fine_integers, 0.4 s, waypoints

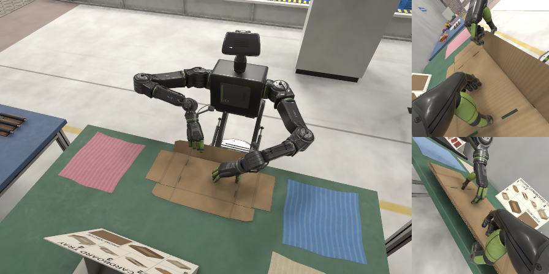R 426 -88 38, 21 11 -97, 83 50 23, 25, tips 20 19 106, 17 75 108, 6 44 74, -10 40 66, -22 39 60. L 538 81 17, 1 -1 -100, 0 100 -1, 76, tips 15 -1 124, 21 -93 125, 4 -92 125, -12 -93 122, -27 -93 108. Base. Camera 1198 216 1014, -64 -23 -73, -31 95 -2
42650,-8845,3782,14837,26094,3026,2525,2014,1888,10604,1651,7461,10782,602,4365,7434,-1008,3999,6624,-2159,3908,5980,53822,8093,1685,14,31322,-161,7598,1494,-105,12434,2117,-9251,12488,423,-9156,12516,-1242,-9286,12158,-2739,-9340,10768,0,0,0

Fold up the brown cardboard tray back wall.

44047,-9047,5117,15935,25735,2428,2356,1955,1910,10497,1653,7461,10787,603,4365,7469,-1015,4003,6658,-2136,3914,5975,53702,8164,413,37,31455,11,7584,1559,-314,12509,2123,-9249,12487,417,-9690,12628,-1245,-9267,12160,-2766,-9426,10698,-1,0,-1
